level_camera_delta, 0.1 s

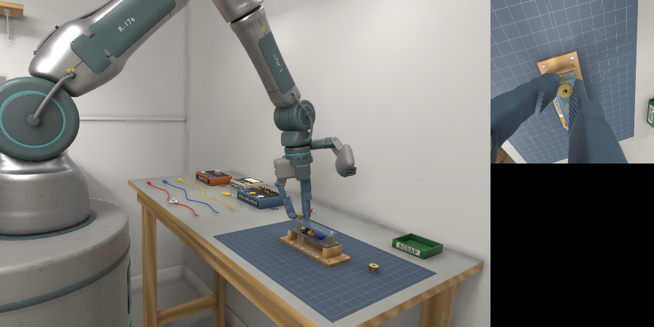R 159 269 818, 16 99 1, 99 -16 4, 19. Base. Camera 344, 1 17 98, 100 -4 0

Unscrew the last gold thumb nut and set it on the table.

R499499503501448500482 B500500500
